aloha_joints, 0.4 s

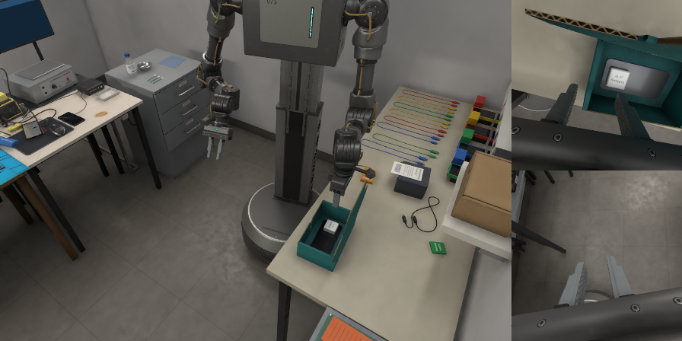R joints -9 25 -45 123 49 -69 1, 386 -219 134, 57 0 -82, 0 -100 0, 30. L joints 5 6 -5 104 18 -108 70, 442 293 125, 3 2 -100, 99 -15 2, 54. Torso joints 930. Base. Camera 1287 326 997, -68 -28 -68, -36 93 -2
[0.094, 0.110, -0.094, 1.810, 0.310, -1.884, 1.215, 0.49, -0.150, 0.432, -0.788, 2.139, 0.857, -1.202, 0.015, 0.27, 0.930, 0.000, 0.000, 0.000]

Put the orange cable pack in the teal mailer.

[-0.220, 0.207, -0.106, 2.097, 0.287, -1.869, 1.330, 0.49, -0.151, 0.433, -0.787, 2.139, 0.854, -1.202, 0.019, 0.27, 0.930, 0.000, 0.000, 0.000]
